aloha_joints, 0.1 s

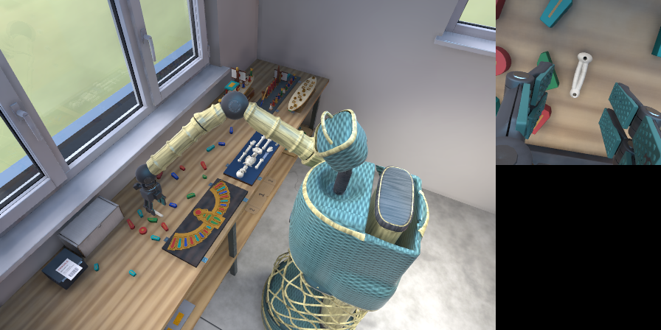R joints 120 -1 39 78 -40 -56 60, 833 99 66, 0 1 -100, -22 -98 -1, 60. Torso joints 523. Base. Camera 107 804 1348, 23 -64 -73, -93 -36 1
[2.097, -0.011, 0.677, 1.353, -0.698, -0.977, 1.044, 0.54, 0.523, 0.000, 0.000, 0.000]

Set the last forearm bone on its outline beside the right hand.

[2.089, -0.013, 0.675, 1.351, -0.701, -0.971, 1.036, 0.54, 0.523, 0.000, 0.000, 0.000]
